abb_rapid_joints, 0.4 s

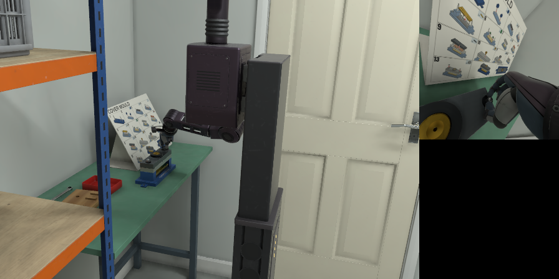R joints -8 31 13 98 0 -69 53, 394 -456 91, 4 -6 -100, 57 -82 8, 3, tips 10 29 90, 16 50 92, 5 38 53, -8 36 47, -18 35 42. Torso joints 810. Base. Camera -247 1107 663, 25 -92 -30, -96 -28 4
MoveAbsJ [-7.7,31.2,12.6,98.0,-0.1,-69.2,53.4], vmax, fine, tool0;
g_MoveTo 2.5;
Set_thumb [9.8,28.6,89.9];
Set_index [15.8,49.7,91.7];
Set_middle [5.0,37.8,52.9];
Set_ring [-8.4,35.9,46.7];
Set_little [-18.1,35.4,42.4];
Set_torso [810.1];
Set_base [0.0,0.0,0.0];

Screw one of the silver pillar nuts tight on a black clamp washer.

MoveAbsJ [-7.6,30.9,12.6,97.1,-0.5,-68.8,53.7], vmax, fine, tool0;
g_MoveTo 4.0;
Set_thumb [9.8,26.3,89.9];
Set_index [15.9,51.4,91.7];
Set_middle [5.0,37.8,52.8];
Set_ring [-8.6,35.1,47.3];
Set_little [-17.7,35.4,42.4];
Set_base [-0.1,0.0,0.0];
